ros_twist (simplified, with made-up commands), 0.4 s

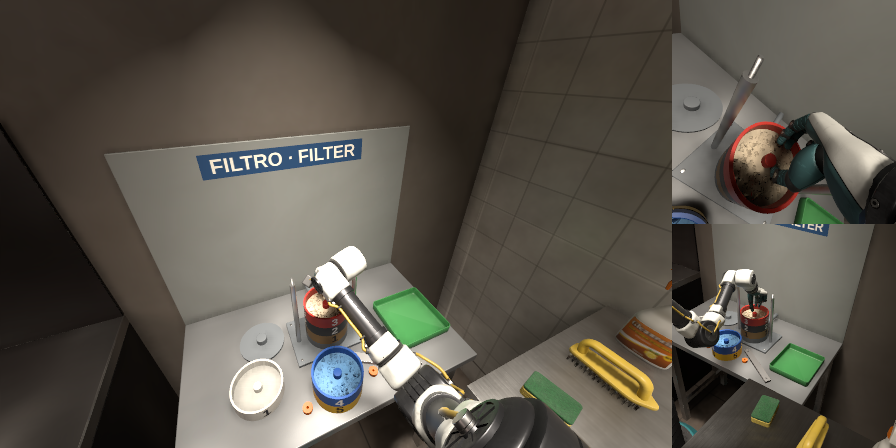R 522 -393 187, 0 0 -100, 98 -17 0, 36, tips 14 22 124, 24 72 126, 7 72 126, -10 40 66, -22 39 59. Base. Camera 62 -62 790, 66 -54 -52, -63 -78 0

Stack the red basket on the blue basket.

twist: {linear: {x: -0.004, y: -0.001, z: -0.024}, angular: {x: 0.00, y: 0.00, z: 0.00}}
gripper: {position: 0.036}
thumb: {thumb_x: 0.000, thumb_y: 0.000, thumb_z: 0.000}
index: {index_x: 0.000, index_y: 0.000, index_z: 0.000}
middle: {middle_x: 0.000, middle_y: 0.000, middle_z: 0.000}
ring: {ring_x: 0.000, ring_y: 0.000, ring_z: 0.000}
little: {little_x: 0.000, little_y: 0.000, little_z: 0.000}
cmd_vel: {linear: {x: 0.000, y: 0.000}, angular: {z: 0.000}}
